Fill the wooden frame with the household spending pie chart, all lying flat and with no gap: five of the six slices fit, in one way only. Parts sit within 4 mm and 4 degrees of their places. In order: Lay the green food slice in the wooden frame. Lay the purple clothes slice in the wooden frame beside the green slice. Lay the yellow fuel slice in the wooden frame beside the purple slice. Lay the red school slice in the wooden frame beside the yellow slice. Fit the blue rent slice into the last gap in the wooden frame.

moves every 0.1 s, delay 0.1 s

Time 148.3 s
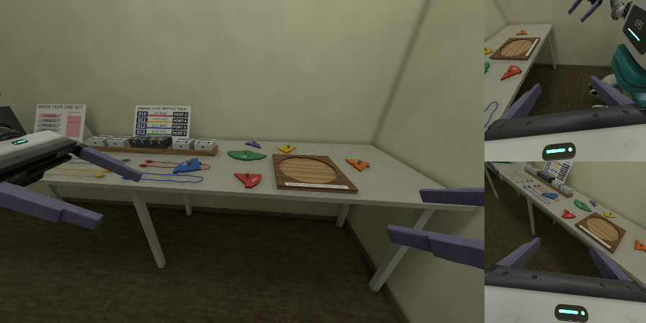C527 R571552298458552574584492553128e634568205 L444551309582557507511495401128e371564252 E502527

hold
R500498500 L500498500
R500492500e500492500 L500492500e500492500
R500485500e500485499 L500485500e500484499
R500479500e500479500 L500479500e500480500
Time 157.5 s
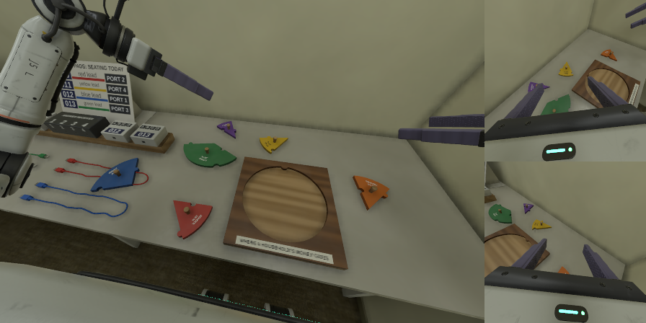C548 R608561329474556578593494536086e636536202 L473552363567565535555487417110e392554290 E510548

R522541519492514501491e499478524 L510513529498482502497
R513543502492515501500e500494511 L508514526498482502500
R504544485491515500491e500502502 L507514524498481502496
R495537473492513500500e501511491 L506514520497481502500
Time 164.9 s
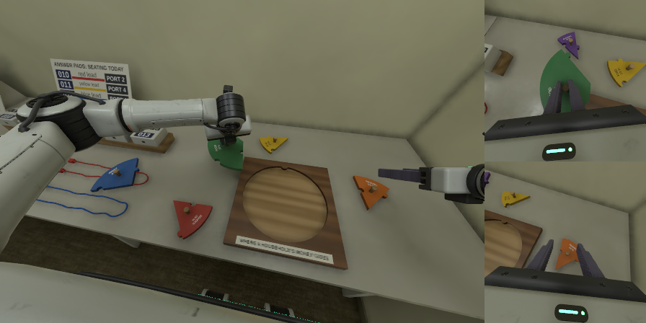C548 R610593319500573568600500500060e637536203 L486602364488581557598500520017e421543307 E510548

L517499492500518500500
L517499492500518500500
L518500492500518500500e492495498
L518500492500518500500
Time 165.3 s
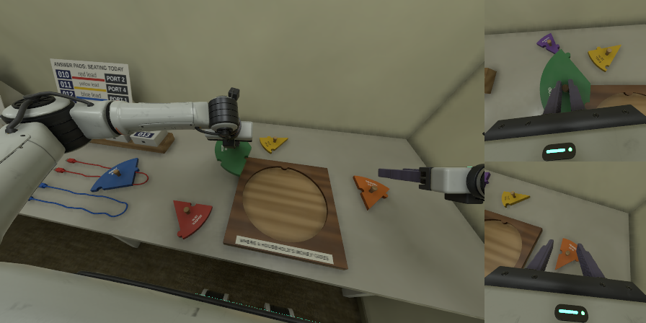C548 R610593319500573568600500500060e637536203 L494602361505581559600500491017e417543306 E510548

L517499492500518500500
L517498492500519499500
L517499491500519499500
L517500491500518500500
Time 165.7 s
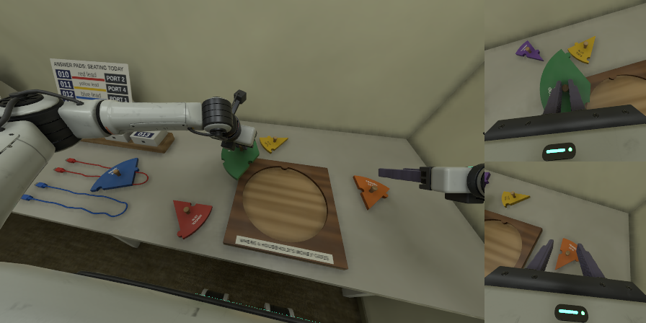C548 R610593319500573568600500500060e637536203 L502601357522581555593500463017e414541305 E510548

L518500491500518500500
L517499491500518500500
L516499491500518500500
L516499490500518500500
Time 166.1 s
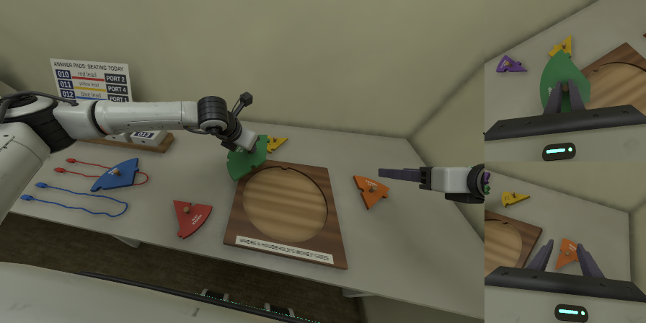C548 R610593319500573568600500500060e637536203 L510602353537581546578500438017e412542304 E510548

L517500490500518500500
L517500490500518500500
L516499490500518500500
L516499490500518500500e505498502
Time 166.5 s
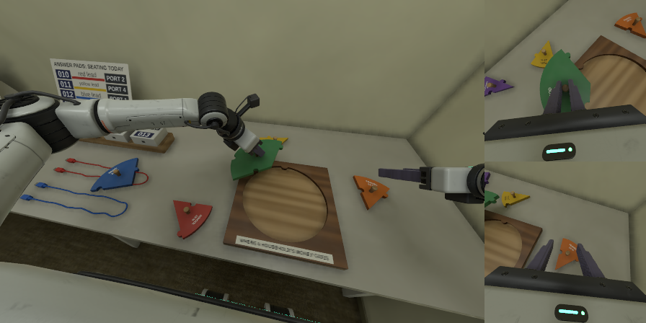C548 R610593319500573568600500500060e637536203 L518602349548581534558500418017e413542305 E510548

L516500489500519500500e508498503
L515500490500519500500
L515499490500518500500
L515500489501518500500
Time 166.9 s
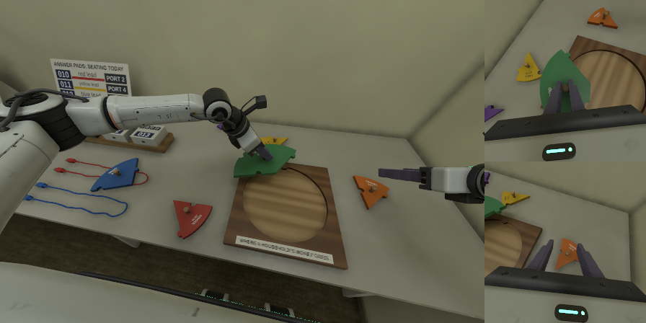C548 R610593319500573568600500500060e637536203 L525602344556581518532499405017e417542306 E510548

L515500489501518499500
L514500489500518500500
L515500489500518500500
L514501489501518500500
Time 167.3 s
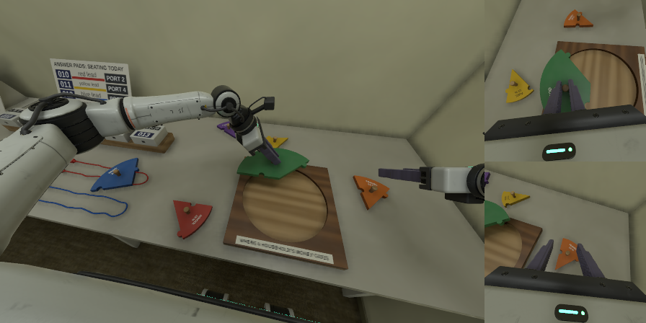C548 R610593319500573568600500500060e637536203 L531602339559581502504500400017e423545307 E510548

L514500490501518500500
L514500490500518500500
L514500490500518500500
L513501490501518500500
